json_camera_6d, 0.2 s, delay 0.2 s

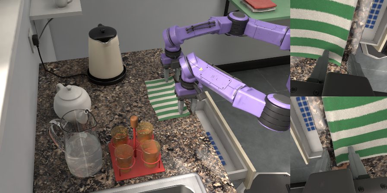R 119 -84 1400, 2 76 64, -97 16 -16, 40. L 164 50 1238, 1 77 64, 97 -15 17, 40. Base. Camera 1764, 0 -77 -64
{"right": {"position": [0.119, -0.084, 1.400], "rotation": [0.223, 0.625, -0.748, -0.975, 0.160, -0.157], "gripper": 0.040}, "left": {"position": [0.164, 0.050, 1.238], "rotation": [-0.224, -0.623, 0.750, 0.975, -0.149, 0.167], "gripper": 0.040}, "base": [0.000, 0.000, 0.000]}

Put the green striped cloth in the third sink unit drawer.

{"right": {"position": [0.118, -0.081, 1.402], "rotation": [0.223, 0.626, -0.748, -0.975, 0.157, -0.160], "gripper": 0.040}, "left": {"position": [0.164, 0.053, 1.240], "rotation": [-0.224, -0.624, 0.749, 0.975, -0.147, 0.169], "gripper": 0.040}, "base": [0.000, 0.000, 0.000]}
